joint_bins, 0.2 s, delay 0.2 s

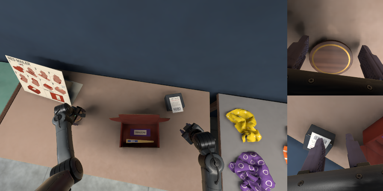R joints -34 -4 7 128 -19 -72 -34, 308 -242 196, 36 4 -93, -67 71 -22, 40. L joints 8 7 29 63 -8 -73 47, 408 464 28, 0 0 -100, -93 36 0, 94. Torso joints 636. Base. Head 0 69. Camera 216 0 963, 36 0 -93, 0 -100 0

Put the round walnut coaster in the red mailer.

128 128 128 128 128 128 128 109 132 131 129 119 128 132 127 255 128 128 128 128 128 128
